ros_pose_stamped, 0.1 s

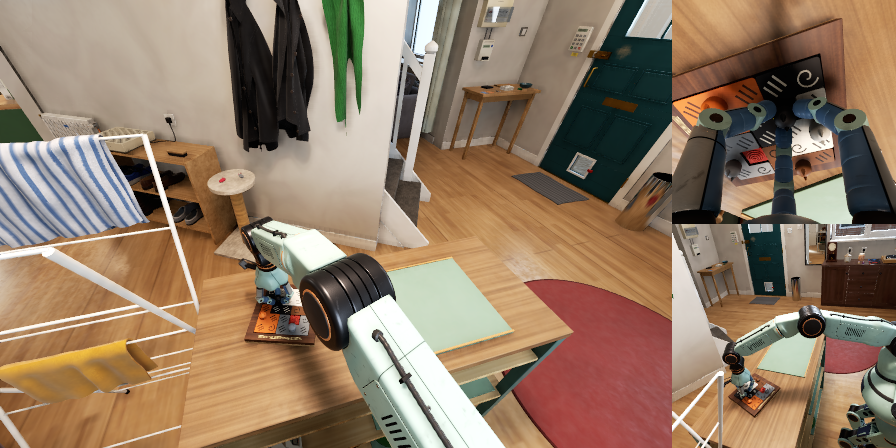R 550 373 860, 2 -2 -100, 62 -78 2, 20, tips 0 -17 146, 16 9 147, -16 9 147. Base. Camera 59 208 1532, 78 -2 -62, -2 -100 0
pose: {position: {x: 0.5503, y: 0.3729, z: 0.8600}, orientation: {x: 0.945, y: 0.328, z: 0.005, w: 0.011}}
gripper: {position: 0.0205}
thumb: {thumb_x: 0.0000, thumb_y: -0.0173, thumb_z: 0.1460}
index: {index_x: 0.0163, index_y: 0.0093, index_z: 0.1467}
middle: {middle_x: -0.0162, middle_y: 0.0092, middle_z: 0.1470}
base: {forward: 0.0000, left: 0.0000, turn_left: 0.000}

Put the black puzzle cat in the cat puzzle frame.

pose: {position: {x: 0.5503, y: 0.3729, z: 0.8592}, orientation: {x: 0.945, y: 0.328, z: 0.005, w: 0.011}}
gripper: {position: 0.0245}
thumb: {thumb_x: 0.0000, thumb_y: -0.0193, thumb_z: 0.1459}
index: {index_x: 0.0176, index_y: 0.0104, index_z: 0.1466}
middle: {middle_x: -0.0185, middle_y: 0.0104, middle_z: 0.1469}
